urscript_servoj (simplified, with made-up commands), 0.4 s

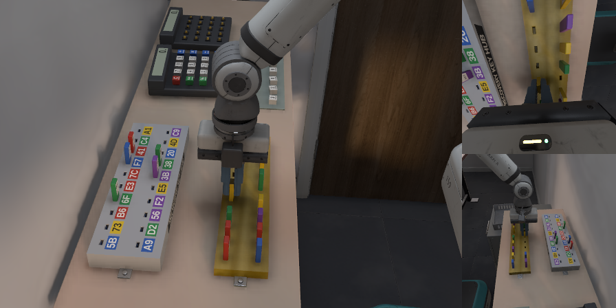R joints -8 32 109 0 39 -85, 562 69 14, 0 0 -100, -100 -5 0, 7. Torso joints 452. Camera 498 773 636, 8 -78 -62, -99 -12 3
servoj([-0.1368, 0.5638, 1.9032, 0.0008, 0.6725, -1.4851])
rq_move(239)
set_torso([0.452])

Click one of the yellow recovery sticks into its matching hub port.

servoj([-0.1587, 0.5414, 1.7766, 0.0005, 0.8216, -1.4629])
rq_move(255)
